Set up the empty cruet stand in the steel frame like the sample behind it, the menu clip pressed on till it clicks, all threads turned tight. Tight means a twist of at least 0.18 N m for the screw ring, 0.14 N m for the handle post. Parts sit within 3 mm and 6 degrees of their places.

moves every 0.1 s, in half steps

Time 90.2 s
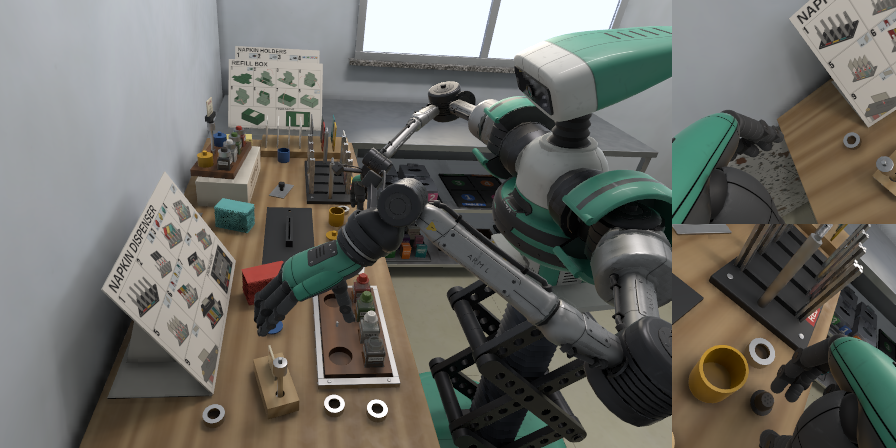C532 R527670545500600499488501599033t515523624i524571626m506571625r490540566l479539560e587595576 L498611361500600500600500509096t515512623i521394624m504394625r487393622l472396602e593595330

R498530547502512500500
R498522516
R498510502500502500500
hold
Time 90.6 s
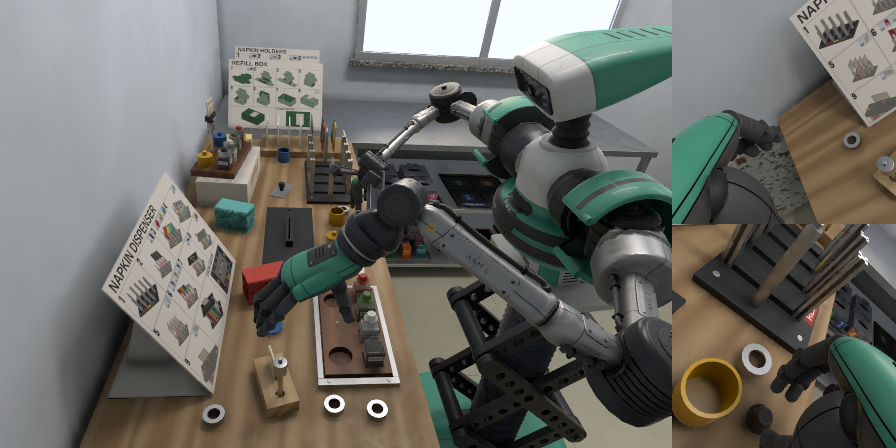C532 R526674549500600499492501600033t515523624i524571626m506571625r490540566l479539560e588596577 L498611361500600500600500509096t515512623i521394624m504394625r487393622l472396602e593595330

R502498500
hold
hold
R500508500
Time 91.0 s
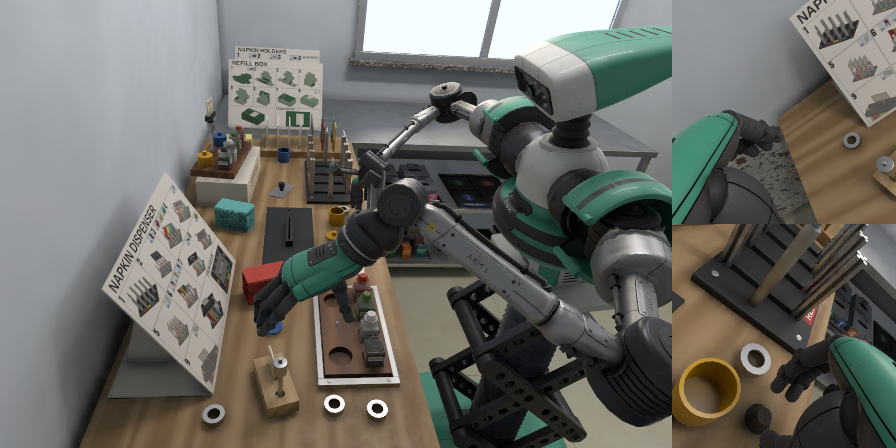C532 R526674549500600499492501600033t515523624i524571626m506571625r490540566l479539560e588596577 L498611361500600500600500509096t515512623i521394624m504394625r487393622l472396602e593595330

R498522500t500501500i500498500m500499500
R498530500502500502500t500505500i500494500m500495500
R498530502i500494500
R500522500t500505500i500494500m500495500
